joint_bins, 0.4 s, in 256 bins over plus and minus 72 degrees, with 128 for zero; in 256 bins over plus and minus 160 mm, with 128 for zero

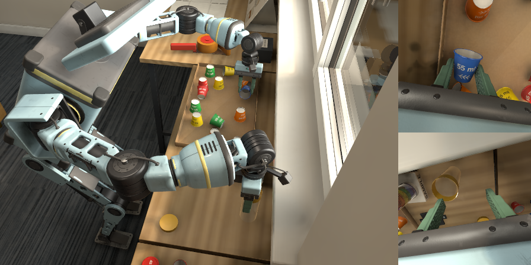R joints 132 32 -92 56 96 -97 24, 659 -301 173, -1 1 -100, 0 -100 -1, 78. L joints 117 46 -87 73 101 -82 -67, 616 299 60, 0 -27 -96, -100 5 -1, 40. Torso joints 336. Base. Camera 614 -846 1002, -12 67 -73, 98 17 0

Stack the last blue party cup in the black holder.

128 128 128 128 128 128 128 182 131 140 129 168 113 151 124 93 127 128 128 128
